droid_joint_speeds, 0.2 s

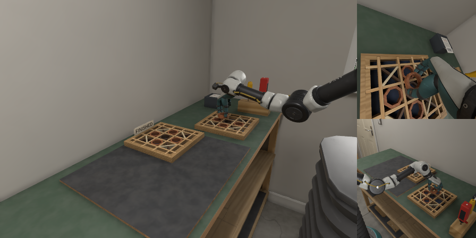R joints 37 32 63 7 -74 34, 543 -568 71, -5 4 -100, 67 -74 -6, 49, tips 16 15 126, 21 79 126, 4 79 126, -10 40 66, -21 39 59. Torso joints 396. Base. Camera 255 511 469, 43 -82 -36, -89 -46 -2

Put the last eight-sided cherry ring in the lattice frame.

[0.00, 0.00, 0.01, 0.01, 0.00, 0.00, 0.65, 0.000, 0.000, 0.000, 0.000, 0.000, 0.000, 0.000, 0.000, 0.000, 0.000, 0.000, 0.000, 0.000, 0.000, 0.000, 0.000, -0.008, -0.011, -0.06]
